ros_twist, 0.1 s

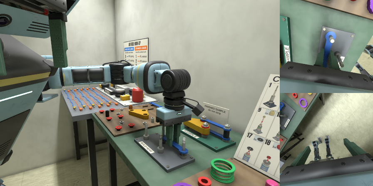R 398 -168 311, 0 0 -100, 0 -100 0, 110. L 618 146 33, 0 0 -100, -83 -56 0, 17. Base. Camera 558 -380 317, -9 97 -22, 100 9 -1

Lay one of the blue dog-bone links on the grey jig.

right_twist: {linear: {x: 0.000, y: 0.000, z: 0.000}, angular: {x: 0.00, y: 0.00, z: 0.00}}
right_gripper: {position: 0.110}
left_twist: {linear: {x: 0.000, y: 0.000, z: -0.026}, angular: {x: 0.00, y: 0.00, z: 0.00}}
left_gripper: {position: 0.000}
cmd_vel: {linear: {x: 0.000, y: 0.000}, angular: {z: 0.00}}
